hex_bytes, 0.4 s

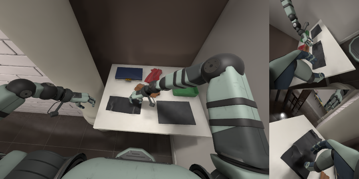R 10 611 333, -1 100 0, -99 -1 16, 36, tips 12 15 105, 20 63 105, 5 63 105, -9 34 56. L -260 518 257, 1 100 1, -94 1 -33, 40, tips 13 -13 105, 20 -65 106, 5 -65 105, -8 -34 56. Base. Head 5 54. Camera 671, 0 81 58, 100 0 0

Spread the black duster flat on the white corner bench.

810A598268048067E4900800800800800800800800800800800800800800800800800800800827800800800800800800800800800800800800800800800800800
